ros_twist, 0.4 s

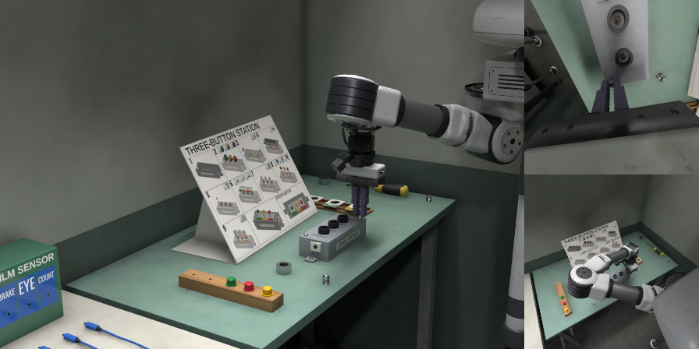R 567 -31 75, 0 0 -100, 100 0 0, 9. Camera -208 1552 675, 54 -80 -28, -83 -56 -1

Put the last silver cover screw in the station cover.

twist: {linear: {x: 0.000, y: 0.000, z: -0.009}, angular: {x: 0.00, y: 0.00, z: 0.00}}
gripper: {position: 0.000}
